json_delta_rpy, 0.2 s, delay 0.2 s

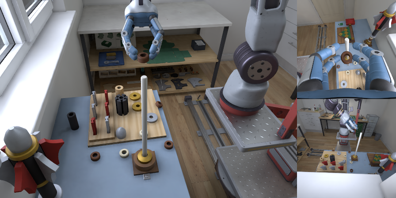R 718 89 418, 7 77 -64, 100 -10 -1, 31, tips 18 -24 147, 18 23 147, -18 24 146, -18 -23 147. Base. Camera 790 617 686, -13 -77 -63, -99 16 1

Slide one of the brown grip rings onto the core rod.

{"arm": {"position": {"x": -0.2, "y": 6.6, "z": 0.4}, "grip": 0.25}}
